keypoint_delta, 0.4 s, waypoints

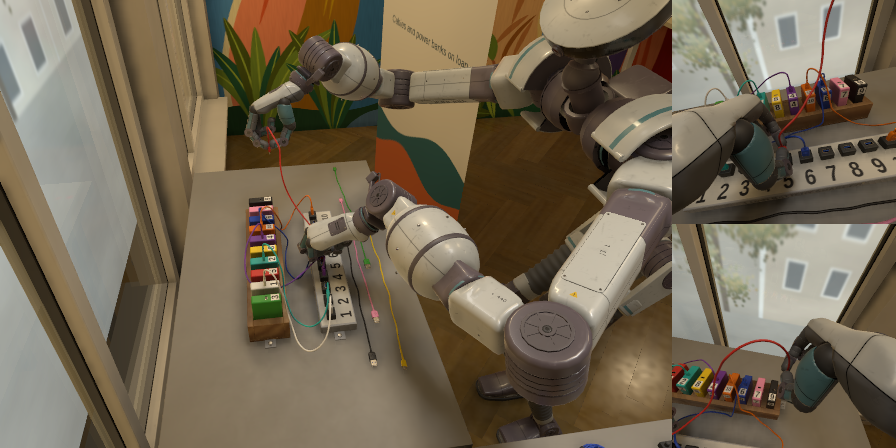R -166 639 1125, -6 93 -37, -100 -6 1, 0, tips 22 47 134, 27 67 137, 9 56 79. L -36 817 929, -17 93 33, 95 6 31, 0, tips 24 -45 133, 28 -67 136, 9 -56 78. Base. Camera 880, 0 61 79, 100 0 0

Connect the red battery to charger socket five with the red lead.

R500500500504501500495500500t505523485i506476483m500499501 L499505499500500501500500501t504477486i505523484m500500500 B500500500
